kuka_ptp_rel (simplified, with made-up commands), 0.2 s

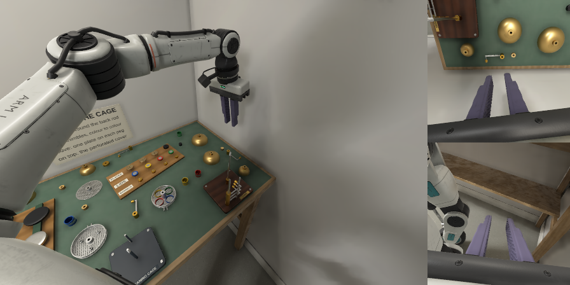R joints -12 59 -43 95 -44 41 -124, 243 -161 703, 13 88 -46, 99 -14 0, 30. L joints 108 19 -107 56 108 -80 12, 640 149 1055, 18 -9 -98, 38 92 -1, 24. Torso joints 382. Base. Camera 149 31 1361, 72 28 -64, 36 -93 0

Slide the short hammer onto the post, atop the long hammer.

R: PTP_REL {A1 -0.04, A2 0.01, A3 0.03, A4 -0.01, A5 0.04, A6 0.03, A7 -0.06}
L: PTP_REL {A1 -5.50, A2 1.37, A3 0.70, A4 0.26, A5 -2.78, A6 6.25, A7 -5.72}
